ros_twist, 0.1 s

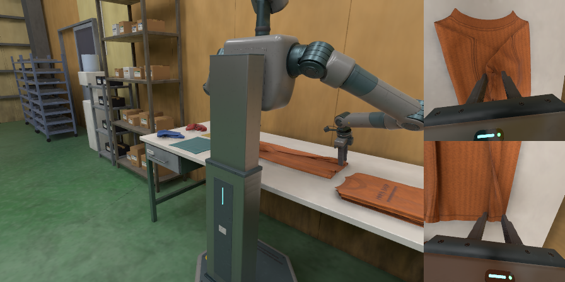R 527 -243 831, 30 1 -95, 95 2 30, 42. L 399 260 834, 37 1 -93, 93 2 37, 42. Base. Camera -895 -688 1356, 65 70 -30, 73 -69 -1

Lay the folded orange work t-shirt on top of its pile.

right_twist: {linear: {x: -0.002, y: 0.002, z: 0.022}, angular: {x: 0.00, y: 0.03, z: 0.00}}
right_gripper: {position: 0.045}
left_twist: {linear: {x: 0.000, y: 0.001, z: 0.023}, angular: {x: 0.00, y: 0.03, z: 0.00}}
left_gripper: {position: 0.045}
cmd_vel: {linear: {x: 0.000, y: 0.000}, angular: {z: 0.00}}
